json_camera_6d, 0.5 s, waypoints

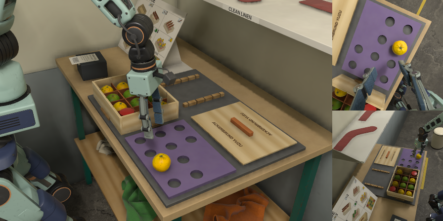R -35 40 1002, 12 84 53, -37 54 -76, 63. Base. Camera 700, 0 -84 -54
{"arm": {"position": [-0.035, 0.040, 1.002], "rotation": [0.922, 0.108, -0.371, -0.368, 0.537, -0.759], "gripper": 0.063}, "base": [0.000, 0.000, 0.000]}

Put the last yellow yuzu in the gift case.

{"arm": {"position": [-0.018, 0.095, 0.964], "rotation": [0.885, 0.119, -0.451, -0.441, 0.527, -0.726], "gripper": 0.063}, "base": [0.000, 0.000, 0.000]}
